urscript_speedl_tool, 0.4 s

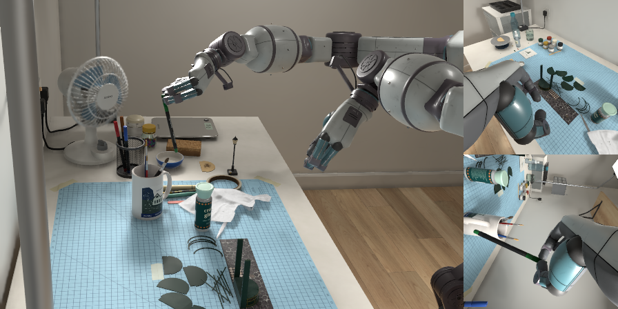R -144 531 1457, -87 44 -22, 18 -13 -98, 0, tips 25 45 134, 28 68 136, 9 56 79. L 218 561 1197, -44 87 22, 23 -13 96, 9, tips 25 -37 133, 26 -79 135, 9 -55 92. Camera 1555, 3 42 91, 100 -8 0

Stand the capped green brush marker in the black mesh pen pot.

speedl(in_tool([-0.065, -0.143, 0.072, 0.17, -0.55, -0.31]), a=5) # right
rq_move(254) # right
set_thumb([0.000, 0.000, 0.000]) # right
set_index([0.000, 0.000, 0.000]) # right
set_middle([0.000, 0.000, 0.000]) # right
speedl(in_tool([0.000, 0.000, 0.000, 0.00, 0.00, 0.00]), a=5) # left
rq_move(236) # left
set_thumb([0.000, 0.000, 0.000]) # left
set_index([0.000, 0.000, 0.000]) # left
set_middle([0.000, 0.000, 0.000]) # left
